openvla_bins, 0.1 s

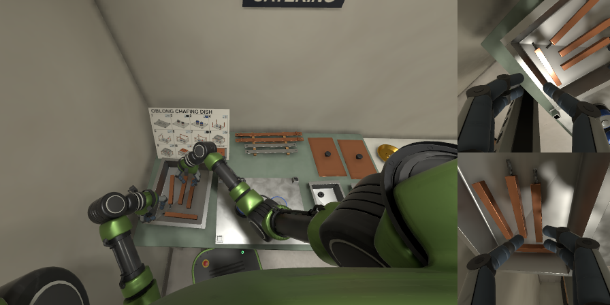R -194 141 873, -14 71 69, 99 13 6, 28, tips 0 -23 145, 12 22 147, -12 22 146. L -288 233 718, -1 54 84, 72 -59 38, 29, tips 0 23 145, 12 -23 146, -12 -23 146. Base. Camera 930, 0 -53 -85

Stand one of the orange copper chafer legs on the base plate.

128 136 140 128 127 128 58 128 128 128 128 128 128 128 128 128 128 128 128 128 128 128 55 128 128 128 128 129 128 128 129 128 128 128 128
